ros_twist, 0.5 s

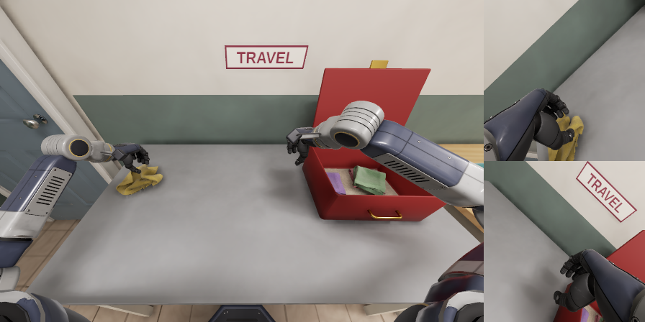R 521 -173 1063, 13 2 -99, 98 17 14, 36, tips 15 22 124, 21 72 125, 4 73 125, -13 73 121, -28 75 109. L 570 391 969, 12 -3 -99, -97 19 -13, 30, tips 15 -24 124, 21 -69 126, 4 -69 125, -13 -70 122, -28 -72 109. Base. Head 0 42. Camera 117 1 1406, 74 0 -67, 0 -100 0

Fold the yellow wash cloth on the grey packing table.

right_twist: {linear: {x: 0.000, y: 0.000, z: 0.000}, angular: {x: 0.00, y: 0.00, z: 0.00}}
right_gripper: {position: 0.036}
right_thumb: {thumb_x: 0.000, thumb_y: 0.000, thumb_z: 0.000}
right_index: {index_x: 0.000, index_y: 0.000, index_z: 0.000}
right_middle: {middle_x: 0.000, middle_y: 0.000, middle_z: 0.000}
right_ring: {ring_x: 0.000, ring_y: 0.000, ring_z: 0.000}
right_little: {little_x: 0.000, little_y: 0.000, little_z: 0.000}
left_twist: {linear: {x: 0.069, y: 0.100, z: -0.055}, angular: {x: 0.01, y: 0.06, z: 0.25}}
left_gripper: {position: 0.030}
left_thumb: {thumb_x: 0.000, thumb_y: 0.000, thumb_z: 0.000}
left_index: {index_x: 0.000, index_y: 0.000, index_z: 0.000}
left_middle: {middle_x: 0.000, middle_y: 0.000, middle_z: 0.000}
left_ring: {ring_x: 0.000, ring_y: 0.000, ring_z: 0.000}
left_little: {little_x: 0.000, little_y: 0.000, little_z: 0.000}
cmd_vel: {linear: {x: 0.000, y: 0.000}, angular: {z: 0.000}}
head: {pan: 0.00, tilt: 0.00}
